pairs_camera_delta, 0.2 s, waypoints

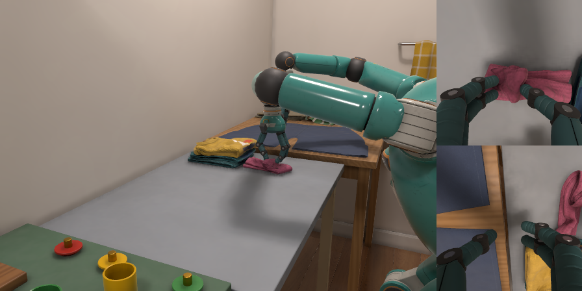R 242 -80 1438, 0 96 27, -46 24 -86, 34, tips 0 -27 145, 12 25 147, -12 25 147. L 186 40 1289, 4 97 22, -82 -9 56, 30, tips 0 24 145, 12 -23 147, -12 -23 147. Base. Camera 425, -1 -97 -26

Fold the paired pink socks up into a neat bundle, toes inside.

R: position x=+0 y=+0 z=+0 grip=-1 thumb thumb_x=+0 thumb_y=+0 thumb_z=+0 index index_x=+0 index_y=+0 index_z=+0 middle middle_x=+0 middle_y=+0 middle_z=+0 | L: position x=+1 y=-11 z=-3 rotation rx=+1.1 ry=-1.4 rz=+1.2 grip=-1 thumb thumb_x=+0 thumb_y=+0 thumb_z=+0 index index_x=+0 index_y=+0 index_z=+0 middle middle_x=+0 middle_y=+0 middle_z=-1
